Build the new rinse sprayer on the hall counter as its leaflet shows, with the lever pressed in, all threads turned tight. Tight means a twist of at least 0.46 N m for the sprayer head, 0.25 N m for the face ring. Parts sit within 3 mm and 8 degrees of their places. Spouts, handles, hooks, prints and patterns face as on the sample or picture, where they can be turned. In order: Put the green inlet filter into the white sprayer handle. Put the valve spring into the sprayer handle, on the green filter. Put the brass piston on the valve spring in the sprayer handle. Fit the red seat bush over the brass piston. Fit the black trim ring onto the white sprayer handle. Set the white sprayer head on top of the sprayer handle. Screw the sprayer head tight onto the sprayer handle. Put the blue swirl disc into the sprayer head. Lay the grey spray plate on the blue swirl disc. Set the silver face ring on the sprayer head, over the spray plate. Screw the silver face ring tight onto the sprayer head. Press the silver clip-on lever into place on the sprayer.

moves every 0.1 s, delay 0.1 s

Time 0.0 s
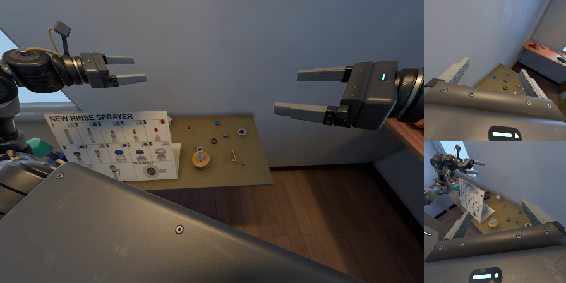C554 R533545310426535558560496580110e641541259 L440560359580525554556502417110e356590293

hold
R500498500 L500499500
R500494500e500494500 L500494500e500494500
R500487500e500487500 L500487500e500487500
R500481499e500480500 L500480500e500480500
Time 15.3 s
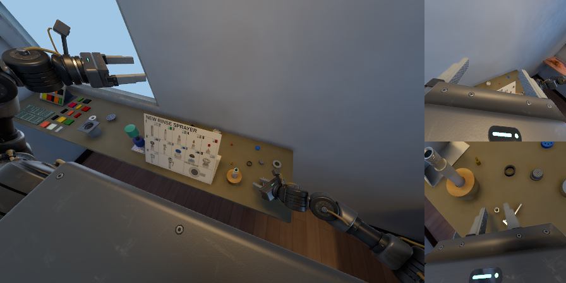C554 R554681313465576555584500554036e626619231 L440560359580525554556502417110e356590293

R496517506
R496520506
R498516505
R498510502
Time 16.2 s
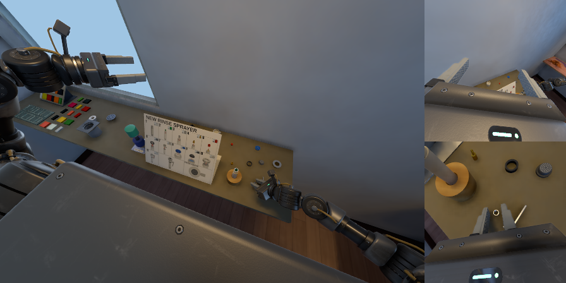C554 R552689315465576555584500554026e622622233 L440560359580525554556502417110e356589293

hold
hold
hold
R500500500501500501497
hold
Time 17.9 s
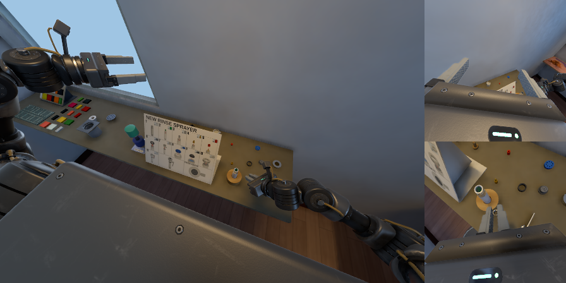C554 R536661313470575558589500546010e620619244 L440560359580525554556502417110e356590293

R477489511500502500500
R489498508
hold
hold
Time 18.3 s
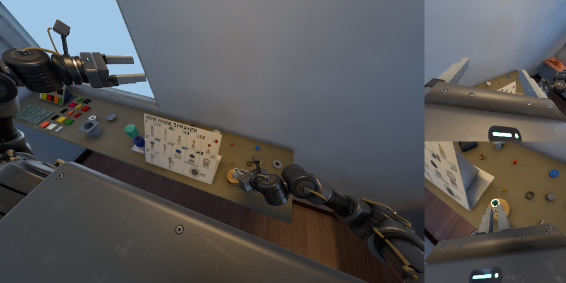C554 R528657316472575559590500544010e611618259 L440560359580525554556502417110e357589293

hold
R500500500
hold
hold
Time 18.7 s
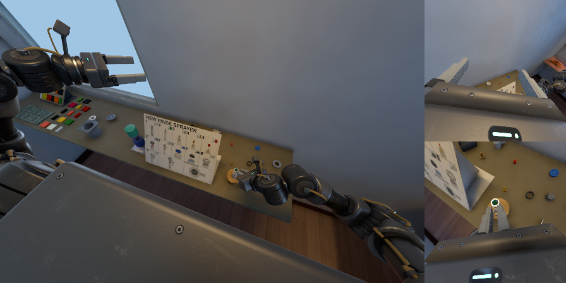C554 R528657316471575559590500544010e611618260 L440560359580525554556502417110e356589293

R497502506e496496507
R494503513e493497510
R493503516e491499509
R494503513
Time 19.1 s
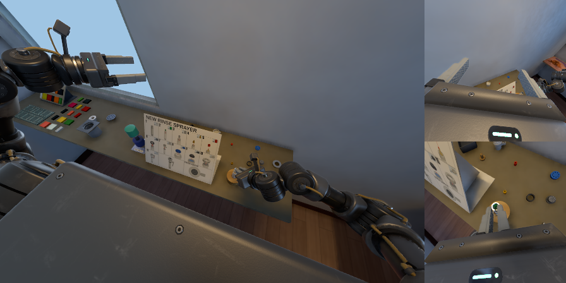C554 R526658319472576559590500544010e610618262 L440560359580525554556502417110e356590293

R495503509500500500500
R497503505
R499503502
R500504500
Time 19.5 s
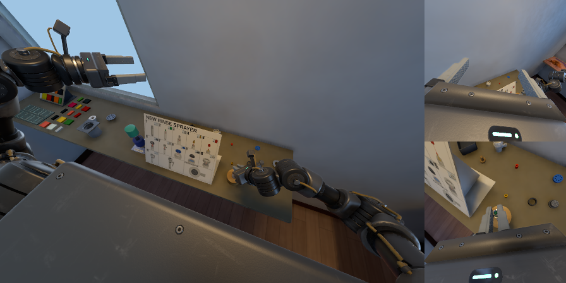C554 R524659323472576559590500544010e607618264 L440560359580525554556502417110e356589293

R501506500
R500506500
R500504500
R500502500
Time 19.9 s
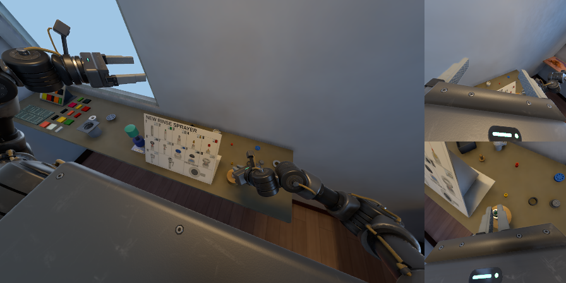C554 R524661323472576559590500544010e607619262 L440560359580525554556502417110e356589293

hold
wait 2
R500500500500500500512
hold
hold
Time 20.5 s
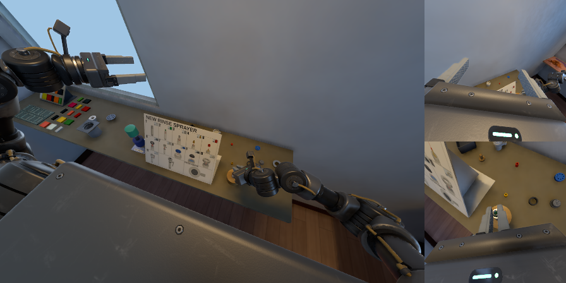C554 R524661323472576559590500544010e608619262 L440560359580525554556502417110e356589293

hold
hold
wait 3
R502491495500500500514
R504481491
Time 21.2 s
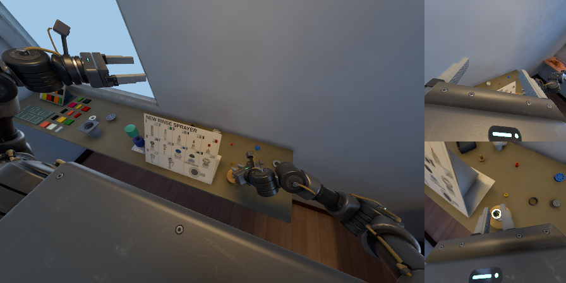C554 R524661323472576559590500544022e608619262 L440560359580525554556502417110e356589293

R505475492500497500500
R504476498499492500500
R502483510499487499500
R499493523498483499500
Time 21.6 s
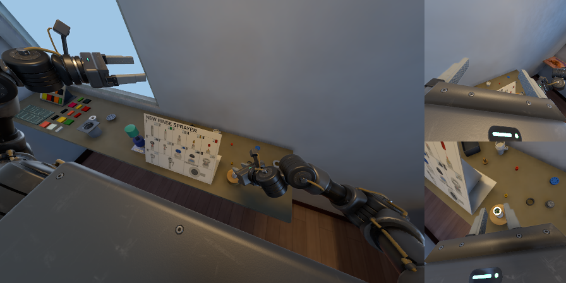C554 R526652320469575558588500548036e609614267 L440560359580525554556502417110e356590293

R497507537498479499500
R497517544499475500500
R500530541501473501500
R504539533502473503500
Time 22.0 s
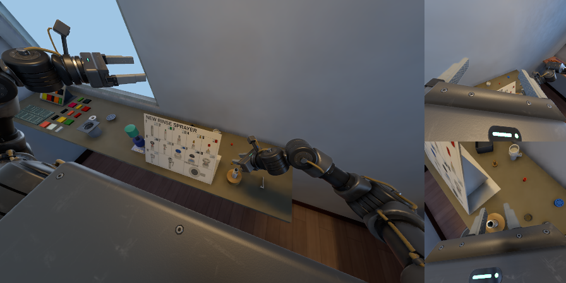C554 R525653333456577545571500570036e610609271 L440560359580525554556502417110e356589293

R507548520503473504500
R507550510503475505500
R502542503503481505500
R499529501502488503500
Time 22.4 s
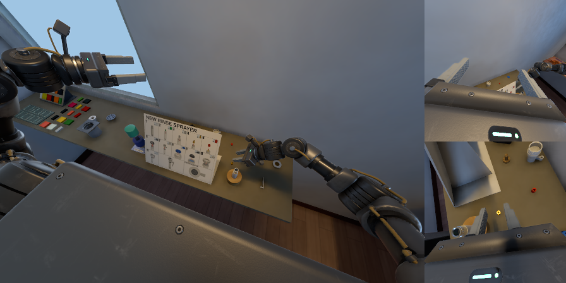C554 R527671343438574527540500591036e606609274 L440560359580525554556502417110e356589293

R497514500501494501500
hold
R500501499
R501501499500500500500
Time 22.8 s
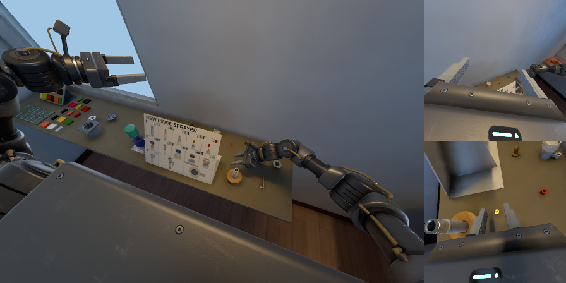C554 R526678343433571521530500596036e602610277 L440560359580525554556502417110e356589293

hold
hold
R496508501500500500490
R493515502
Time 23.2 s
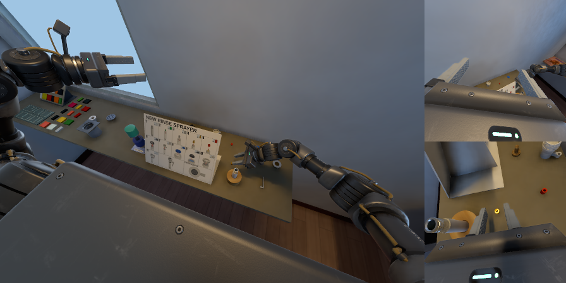C554 R526678343433571521530500596036e601610277 L440560359580525554556502417110e356589293

R493519501
R495518502
R497517501500500500500
R498514500
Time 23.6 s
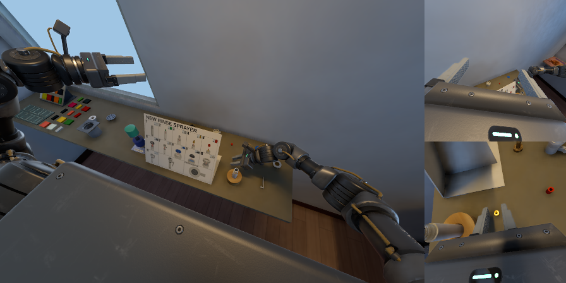C554 R524685344433571521529500596026e597612278 L440560359580525554556502417110e356589293

R499508500
hold
hold
hold
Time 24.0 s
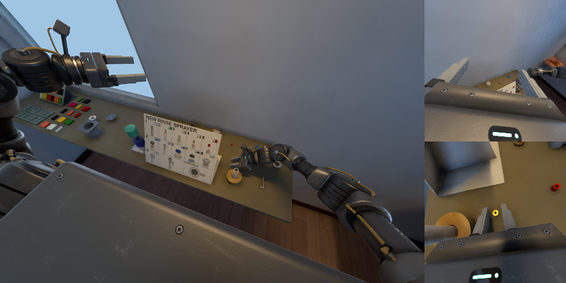C554 R523688344433571521529500596026e594613278 L440560359580525554556502417110e356589293

R501501500500500500482
hold
hold
hold
hold
